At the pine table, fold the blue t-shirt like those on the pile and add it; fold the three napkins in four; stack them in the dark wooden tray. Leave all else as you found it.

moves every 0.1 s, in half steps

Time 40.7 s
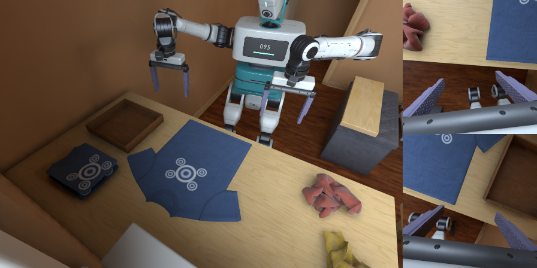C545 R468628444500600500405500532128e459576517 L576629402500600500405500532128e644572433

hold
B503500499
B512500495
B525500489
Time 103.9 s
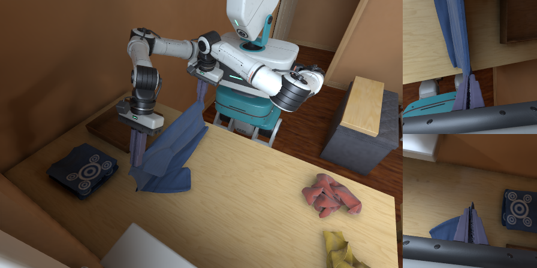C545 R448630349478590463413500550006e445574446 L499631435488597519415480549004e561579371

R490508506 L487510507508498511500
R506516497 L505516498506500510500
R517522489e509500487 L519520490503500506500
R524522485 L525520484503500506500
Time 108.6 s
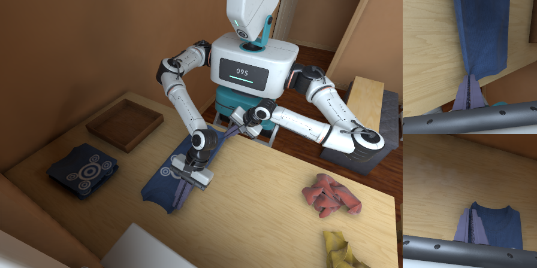C545 R480666331466588467416487552006e472591420 L529667416460584535425447541003e621614354

R501500498
hold
hold
R500500500500500500519 L503498499500500500519
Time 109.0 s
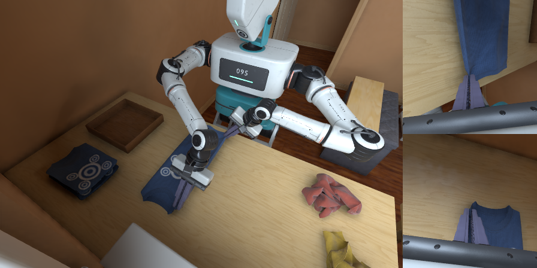C545 R480666330466588467416487553006e473591420 L529667416460585535425447541003e621614354

R500498500500500500539 L503496499500500500533
L501494498
R501498498500500500540 L501494498
R504498497500500500532 L504494497
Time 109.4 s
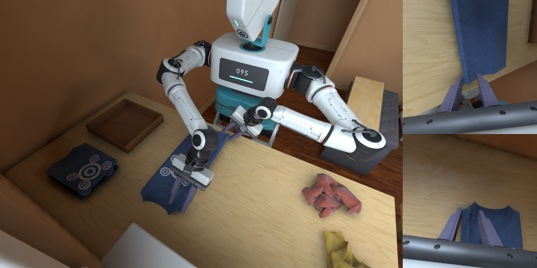C545 R480666330466588467416487553050e473591419 L530666416460585535425448541036e621613354

R506498497 L507494495
R507496495 L510494494
R509494496 L510492494500500500504
R509490496 L513488493
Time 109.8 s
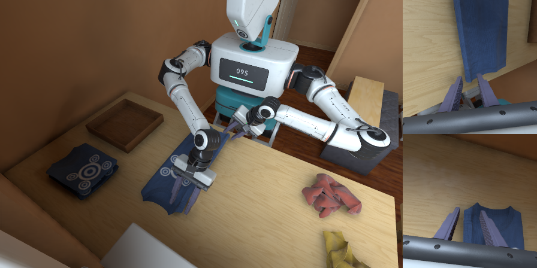C545 R482665329466588467416487552050e475591419 L532664415460585535425447541036e624612355

R507486495 L515484492500500500508
R505480496 L516480491
R503474499 L515476490500500500503
R501470503 L509474491
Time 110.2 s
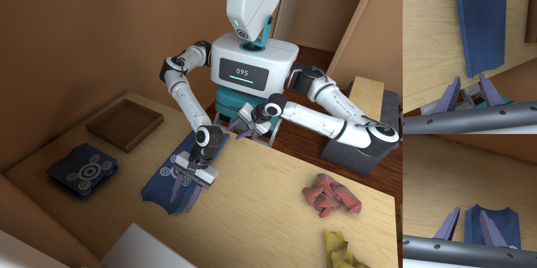C545 R483660329466588467416487553050e476589419 L535659413459584535425447540048e629610356

R500472504 L506476492
R498484504 L503486495
hold
L500500500
R500500500
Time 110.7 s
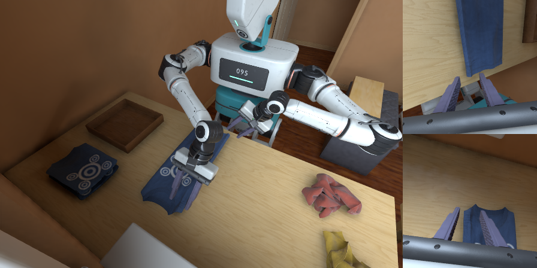C545 R483657329466588467416487552050e475587419 L536657412459585535425447541048e631608356

hold
R505498503501504498500 L506498494499496497500e506488501
R512494504503506495500 L512494486499490493500
R520492509505510491500 L521490477499480488500
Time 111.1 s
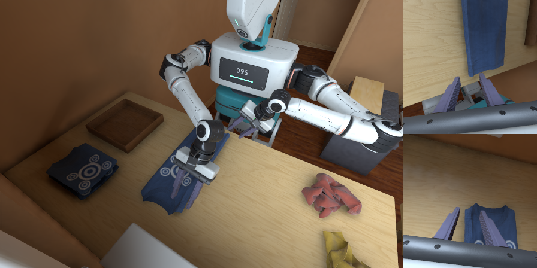C545 R484656330467589469417488554050e476587419 L537656410460586533422449538048e632606356

R526490511506514489500 L530488469497472485500
R529488513507514488500 L534488466495470484500
R529488513508514486500 L534488466496470482500
R531488514508516486500 L532488465498470483500
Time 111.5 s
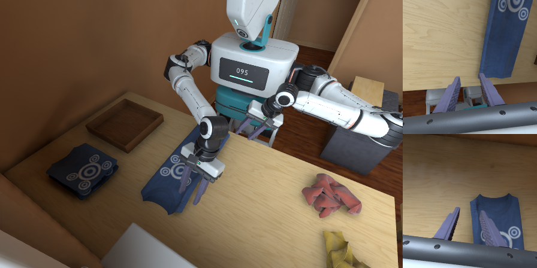C545 R491653333473594478423493564050e480587418 L545653402466592521409462517048e636601358

R531490514507516488500 L531488467498470483500
R532490512507514488500 L531488467496472482500
R532490512507514488500 L529488468496472482500
R533490515507516488500 L529490468496470482500
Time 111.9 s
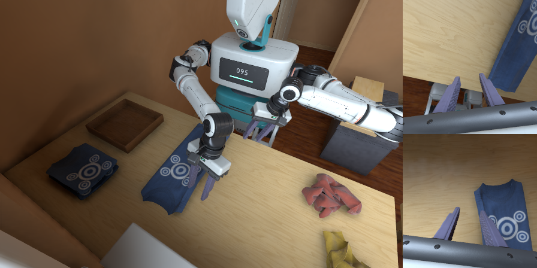C545 R498651336480597486431497572050e485587417 L552650395474596512403475497048e638598359

R531490514507516488500 L530492469496470482500
R532492512508514486500 L529492470496470482500e502482501
R534494513507514488500 L529494470496470482500e499480502
R527496512505512491500 L527494471496472482500
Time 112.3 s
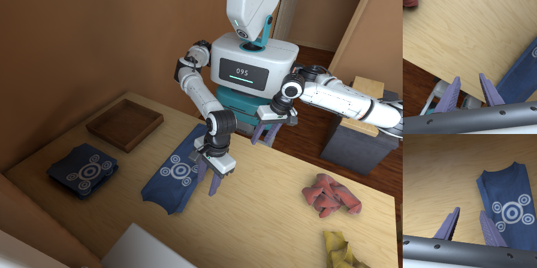C545 R505649339488599492439499579050e489587416 L559649388486599505404487474048e639594360

R515496506503506495500 L523494474497474485500
L516498483498484490500
L506500494497494496500
L500500500
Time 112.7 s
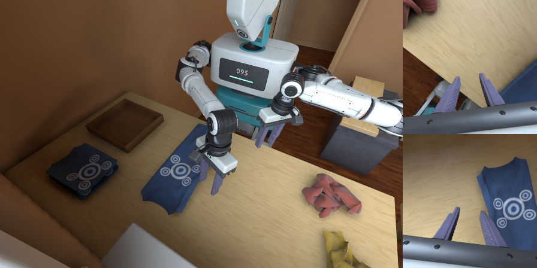C545 R506649340490599494440499580050e490588415 L561648385491600502407493465048e638593360

hold
R500500500 L500500500500500500503
R507500504500504496500 L505500496501496498500
R517500507503508490500 L509500491501488498500
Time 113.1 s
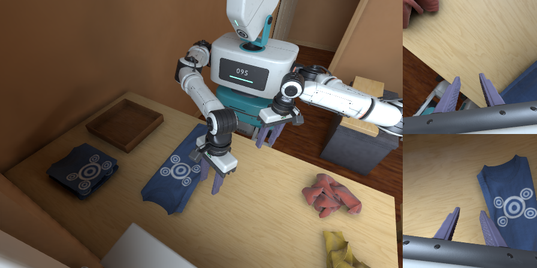C545 R507649340492599494442500582050e489587416 L562648385492600502408493462048e638592360

R532498512506512485500 L516500483499478497500
R545498517506516480500 L522500476498472495500
R549498519505516478500 L523500474498468495500
R547498518505518478500 L523500474498468495500
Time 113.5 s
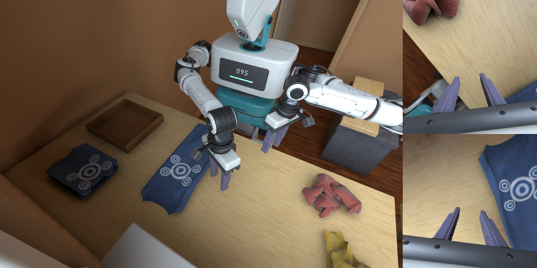C545 R517649344506600499452504588050e488588416 L567648380495600500418496443051e642593362

R550498517507518479500 L525500475498468492500
R550498517508518477500 L525500475498468492500
R547498518506518476500 L525500475498468495500
R547498518505516478500 L525500475498468495500
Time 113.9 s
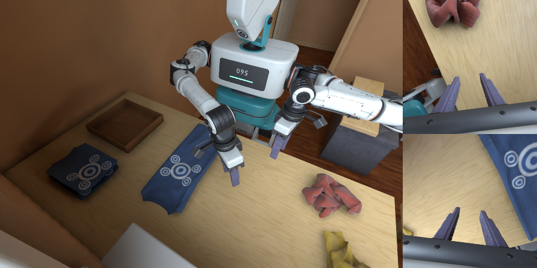C545 R527648348523597502466507594050e484590416 L572648374500600498435499424051e645594363

R549498519505516478500e472506506 L525500475498468495500
R549498519508518477500e473506508 L523500474498468495500
R546498520508518477500 L523500474498468492500
R547498518505518478500 L525500475498468492500
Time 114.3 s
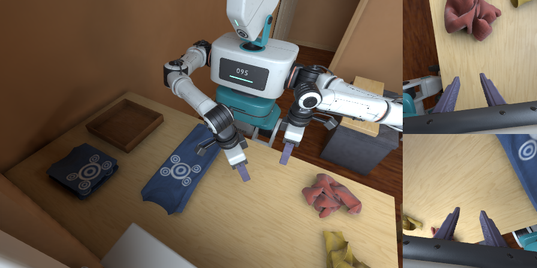C545 R538648353540592502480506598050e478592418 L578648368506600498456501410051e648594365

R549498519505518478500 L525500475498468495500
R549496519506516476500 L525500475498468495500e511496508
R548498516506516476500 L525500475497470494500
R545500517507518479500 L523500474497470494500
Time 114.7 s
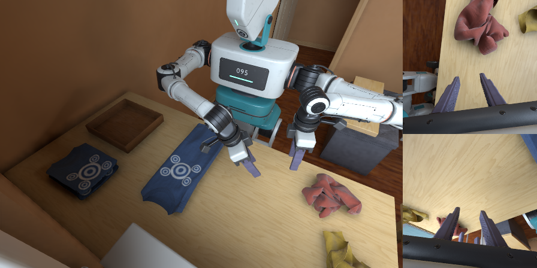C545 R549647357555584500495504600050e471596419 L583648363510599498479500402051e650594367

R541498517506516480500 L520500479498472495500
R534496513504512484500 L516500483500478496500
R525498509504508488500 L512500486499484497500
R515500506502506492500 L509500491499490497500
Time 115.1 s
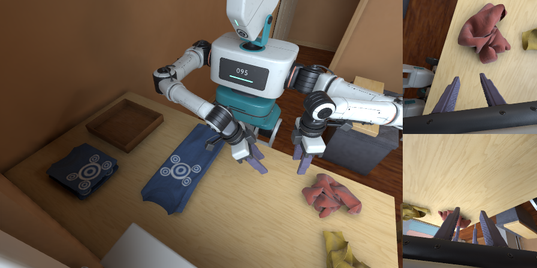C545 R556647360563577497504500600050e467600421 L587648359513599500494501400051e651595367

R507500504 L505500496
R502500501501500498500
hold
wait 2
B499500500
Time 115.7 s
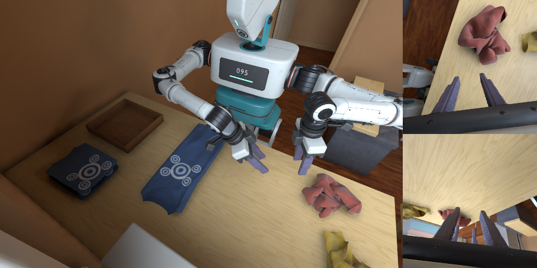C545 R556647360564577497504500600050e467600421 L587648359514599500495501400051e651595367

B492500500
B481500500
B468500500
B456500500
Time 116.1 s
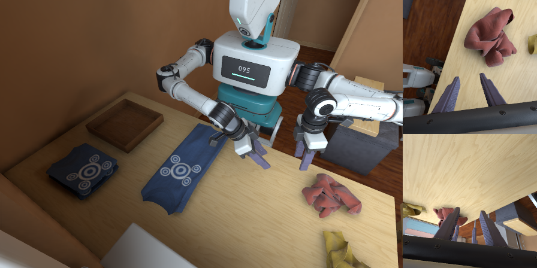C545 R560647367564576498504500600050e471600428 L591648365514599500495501400051e655595374

B447500500
B442500500
B440500500
B441500500
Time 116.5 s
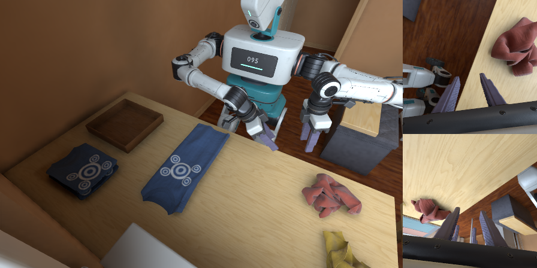C545 R573647389564577497504500600050e484600450 L604648387514599500495501400051e668595396

B445500500
B452500500
B462500500
B474500500
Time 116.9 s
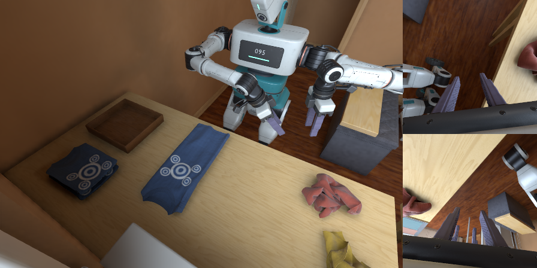C545 R584647408564577497504500600050e495600468 L615648406514599500495500400051e679595415

B487500500
B497500496
B502500484
B501500469
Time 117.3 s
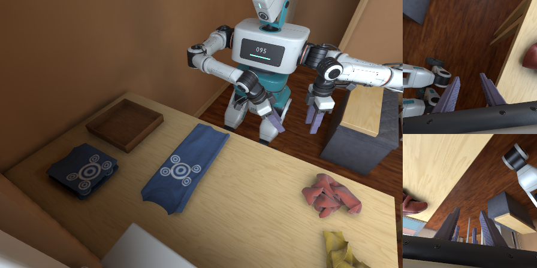C545 R583647410564577496506500600050e495600473 L614648408514599499493500400051e679595416

L497500501 B500500456
R499500502 B499500445
L498500499 B499500436
R497500501 B500500431
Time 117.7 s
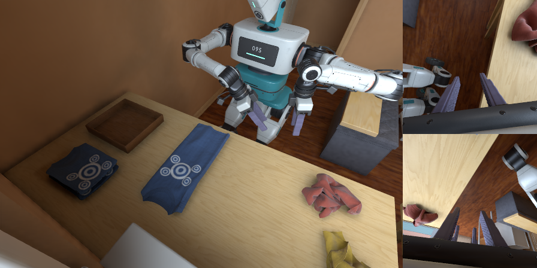C545 R565647413563577486523500597050e488600489 L595648406514599497477501403051e660595402

B500500430
B500500432
B500500438
B500500447
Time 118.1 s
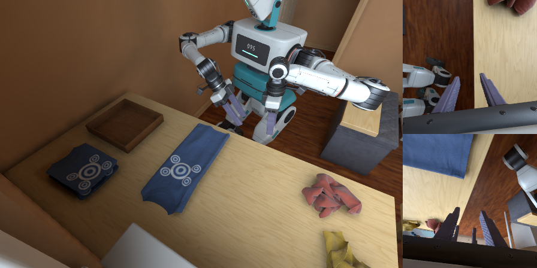C545 R543647420558576473542500591050e484600511 L571648407513599494457501410051e633595390

B500500458
R503500499 B500500471
B500500486
R504500497 L503500499 B504500497
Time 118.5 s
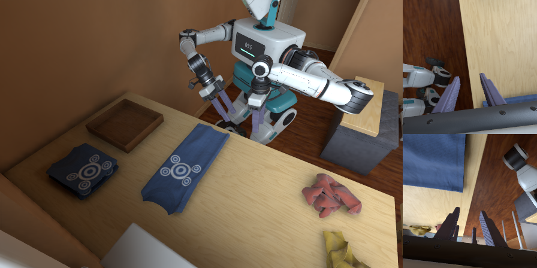C545 R534647425556576467551500586050e484600521 L560648409512599493449501414051e621595386

B513500501
B526500501
R496502500 B538500500
L498502499500498500500 B548500500
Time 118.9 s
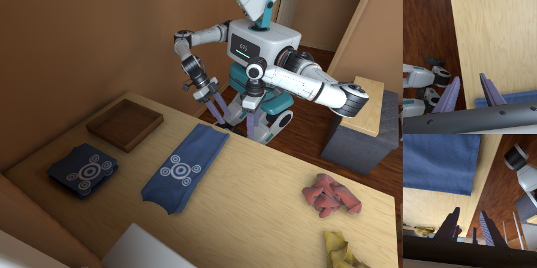C545 R525647419555577467551500586050e475600515 L552648404512599493449500414051e613595381

B555500500
L498500499 B559500500
B562500500
B562500500
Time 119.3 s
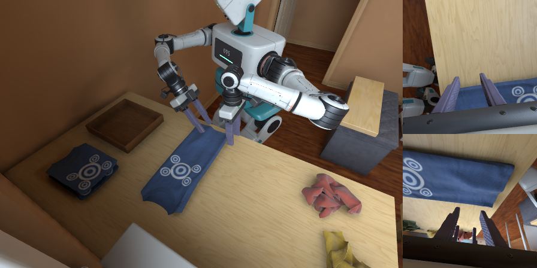C545 R503647406555577467551500586050e453600501 L530648390512599493450500414051e591595368

B559500500
B554500500
B547500499
B538500499
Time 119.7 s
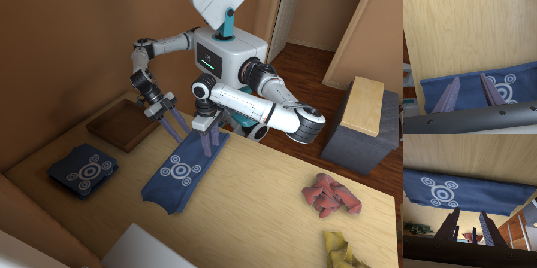C545 R482647393556577468551500586050e432600489 L509648377512599493449500414051e569595355

B527500500
B516500501
hold
hold
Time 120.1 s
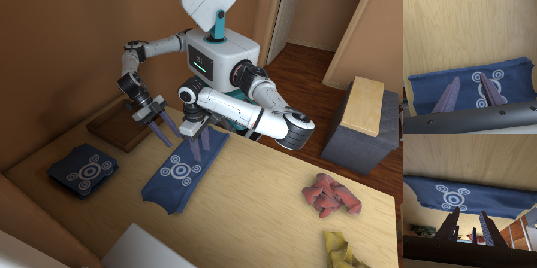C545 R475647388556576468551500586050e425600484 L502648373512599493449500414051e562595350

hold
hold
hold
hold
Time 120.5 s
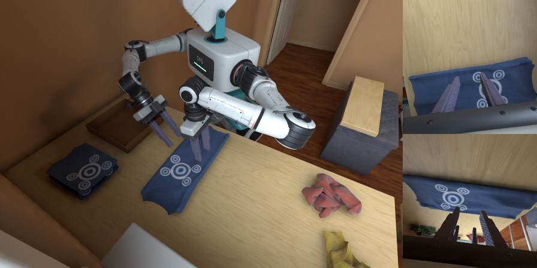C545 R475647389556577468551500586050e425600484 L502648373512599493449500414051e563595350

R500508500 L500508500
R500518500 L500518500
R500532500 L500532500
R501542498500500500503 L500544500500500500503
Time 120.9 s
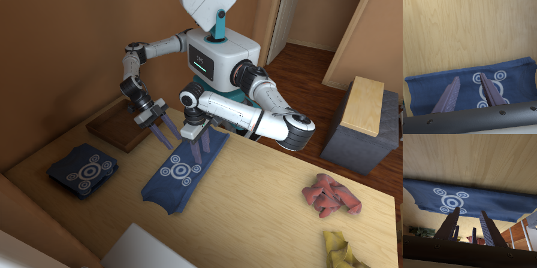C545 R475652389556577468551500586050e425603484 L502653373512599493449500414051e563596350

R501548498 L500548500
R501546498 L498548499
R500540500 L498540499
R500532500 L500532500
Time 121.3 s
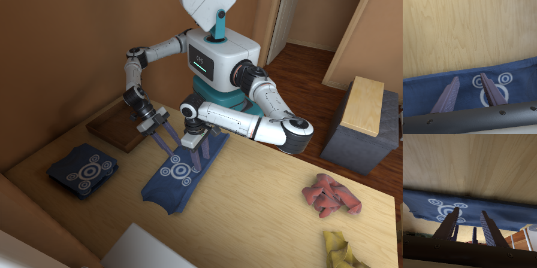C545 R476661388556576468551500586053e425608484 L502663373512599493449500414054e564599350

R500524500 L500524500
R500516500 L498516499
R500508500 L500508500
hold
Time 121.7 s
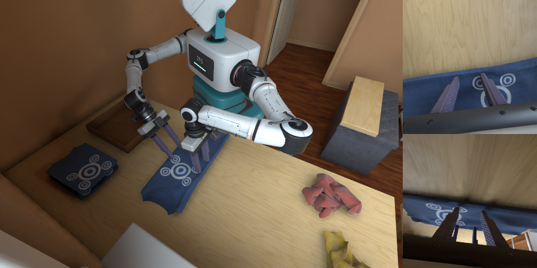C545 R476664388556577467551500586053e425610484 L502666373512599493449500414054e564600350

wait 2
R500502500 L500502500
R500506500 L500506500
R500512500 L500510500
R501514498 L500514500
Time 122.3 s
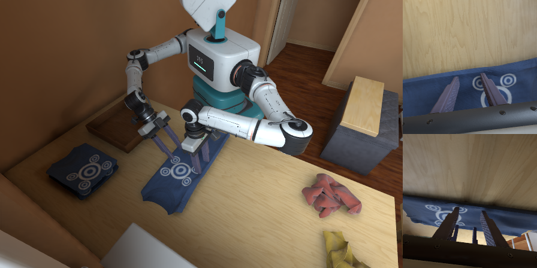C545 R476666388555577467551500586053e425611484 L502667373512599493449500414054e564601350

R501512498 L499514502
R500512500 L500510500
R499510502 L500508500
R499508502 L500508500
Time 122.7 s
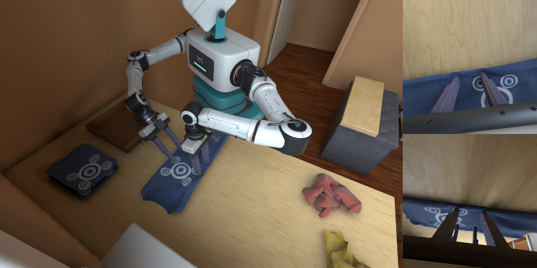C545 R476667388556576467551500586053e426612484 L502669373512599493449500414054e564601350

hold
R499508502
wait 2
R499508502502500501494 L500506500500500500494
hold
L500506500501500498494
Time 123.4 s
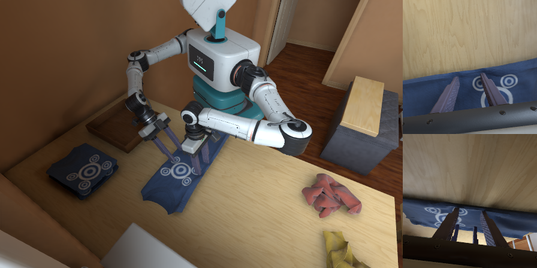C545 R476667388556576467551500586053e426612484 L502669373512599492449499414054e564601350

hold
hold
hold
R499508502502498501493 L500506500500500500493
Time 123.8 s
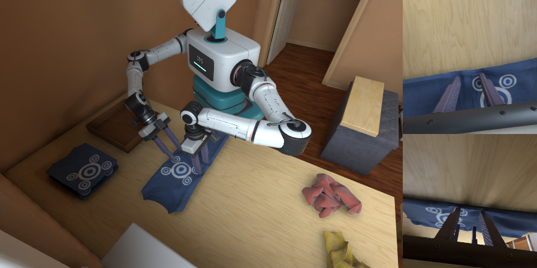C545 R476667388556576467551500586041e426612484 L502669373512599493449500414041e563601350

hold
hold
hold
R499508502502500501494 L500506500503500499493
hold
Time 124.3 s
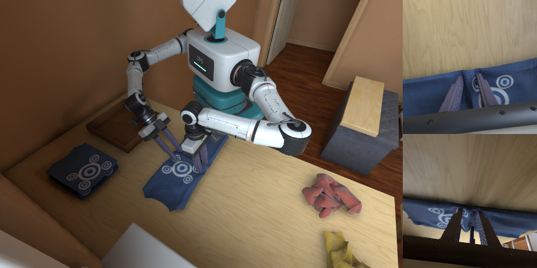C545 R476667388556576467550500586035e426612484 L501669373512599493449500414035e563601350

L503506499500500500500
hold
R499508502502500501493 L501506498500500500494
L501506498501500498500
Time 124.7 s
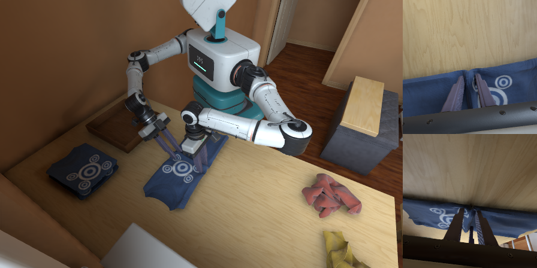C545 R476667388556576467551500586028e426612484 L502669373511599493449500414029e564601350

hold
hold
R500508500501500503493 L500506500500500500493
hold
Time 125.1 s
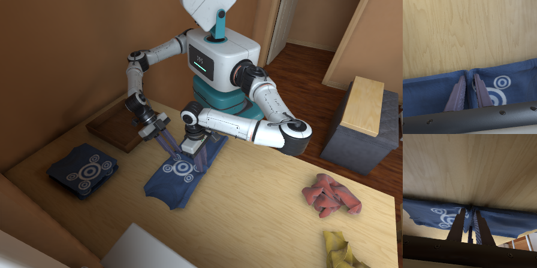C545 R476667388556576467551500586022e426612484 L501669373512599493449500414022e564601350

R499508502502500501500
R499508502502500501493 L503508499501500498493
hold
hold
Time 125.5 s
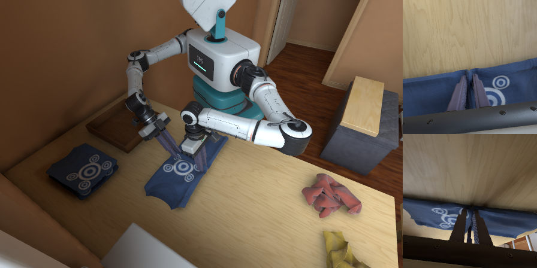C545 R476667388556576467551500586016e426612484 L501669373512599493449500414016e564601350

R498508499502500501492 L500506500500500500492
R498508499502500501492 L500506500500500500492
hold
L503508499501500498500
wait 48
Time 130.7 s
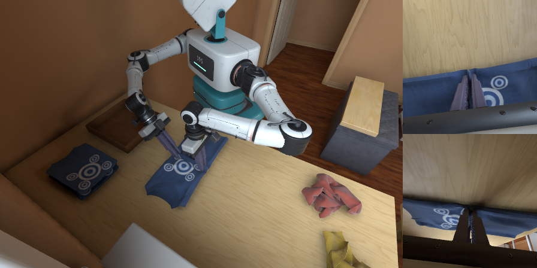C545 R476667388556576467551500586008e426612484 L502669373512599493450500414009e564601350

R499498502 L500498500
R499486502 L502486501
R498466499 L501466498
R498448499 L500448500
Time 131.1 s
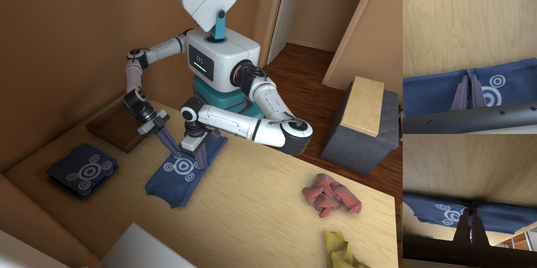C545 R475662388555577467551500586007e425610484 L502664373512599493450500414008e564601350

R500442500 L500442500e497478501
R500442500 L500444500e497476501
R500442500498500499500 L500444500
R500444500 L500444500
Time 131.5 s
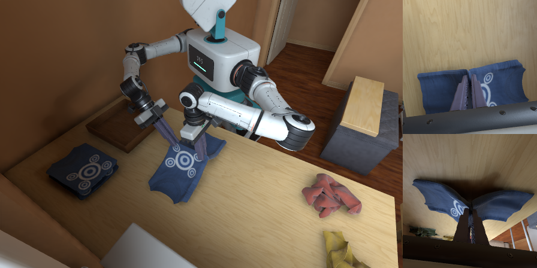C545 R475649388555576467551500586007e425603484 L502651373512599493450500414008e563596350

R498444499 L498442499
R500444500 L498444499
R500442500 L498444499
R498442499 L498444499
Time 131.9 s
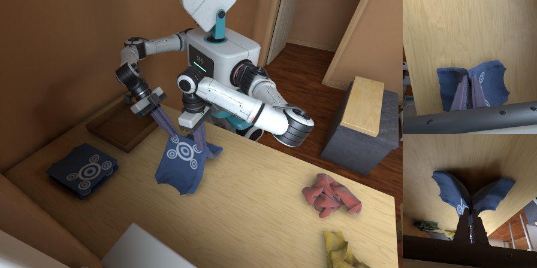C545 R475636388556576467551500586007e426597484 L501638373512599493450500414008e561592350

R496444498499498497500 L497444501e491468504
R496444498 L497444501e495454509
R496444500 L497444501e497456510
R497444501500502500500 L496444498500502500500e498454512
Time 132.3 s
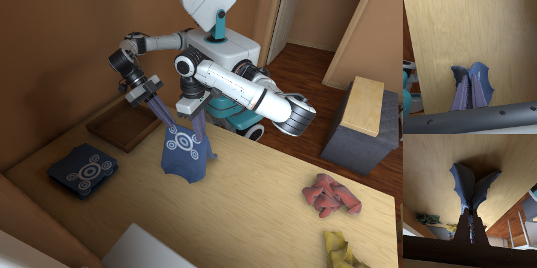C545 R474624388557576467550500586007e427591483 L501625373512599493449500414008e559584352

R494444499500506500500 L493444496499506502500e499452515
R491446500501512498500 L488446496497510501500e496452516
R487448500500514496500 L480450491495514502500e489454517
R480452499499516497500 L471452487495518502500e484456517
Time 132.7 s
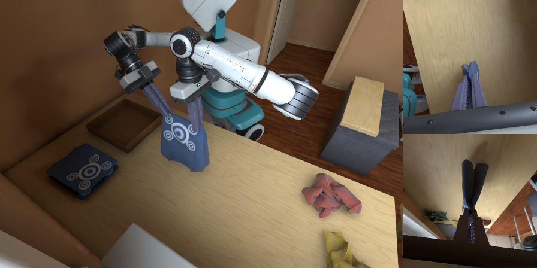C545 R472612388555575462558499582007e428584484 L497613371510599490442497419008e558573356

R475458500501518498500 L465458486495518502500e479460518
R474462502502518496500 L461462484495518502500e480458521
R470470500502518496500 L456470481494518503500e480460521
R470478497501520498500 L451478481493520505500e480464521
